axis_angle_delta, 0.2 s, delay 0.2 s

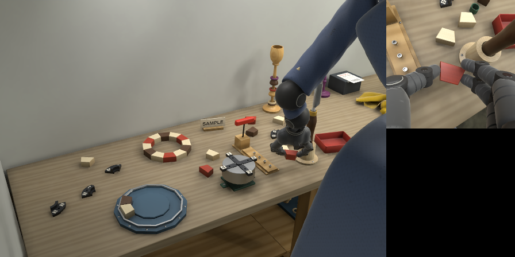R 629 -321 893, 40 -39 -83, -53 -84 15, 35, tips 0 -29 176, 15 27 178, -15 29 178. Base. Camera -275 655 1717, 74 -46 -49, -53 -85 0

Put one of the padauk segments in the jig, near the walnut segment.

position: 4.5 6.5 5.2; rotation: -0.04 0.03 1.00 6.4; gripper: 2.0; thumb: 0.0 0.3 -0.1; index: 0.0 0.0 0.0; middle: 0.0 -0.5 -0.1
base: 0.0 0.0 0.0
